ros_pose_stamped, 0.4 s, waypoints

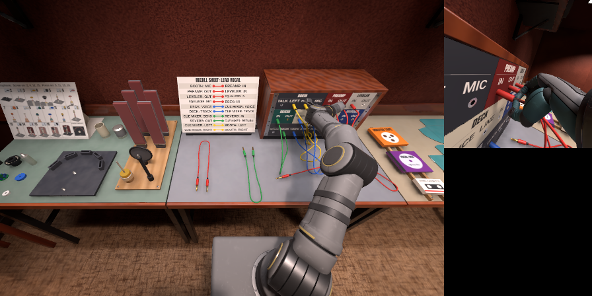R 672 -354 220, 59 -37 -72, 7 -86 50, 0, tips 15 31 88, 16 42 90, 5 38 53. Base. Head 0 49. Camera 11 159 710, 66 0 -75, 0 -100 0
pose: {position: {x: 0.6722, y: -0.3539, z: 0.2198}, orientation: {x: 0.920, y: 0.112, z: 0.293, w: 0.236}}
gripper: {position: 0.0000}
thumb: {thumb_x: 0.0150, thumb_y: 0.0306, thumb_z: 0.0882}
index: {index_x: 0.0163, index_y: 0.0424, index_z: 0.0896}
middle: {middle_x: 0.0053, middle_y: 0.0382, middle_z: 0.0527}
base: {forward: 0.0000, left: 0.0000, turn_left: 0.000}
head: {pan: -0.001, tilt: 0.851}

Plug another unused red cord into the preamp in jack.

pose: {position: {x: 0.6751, y: -0.3520, z: 0.2197}, orientation: {x: 0.920, y: 0.115, z: 0.292, w: 0.233}}
thumb: {thumb_x: 0.0169, thumb_y: 0.0487, thumb_z: 0.0799}
index: {index_x: 0.0197, index_y: 0.0268, index_z: 0.0794}
middle: {middle_x: 0.0053, middle_y: 0.0378, middle_z: 0.0529}
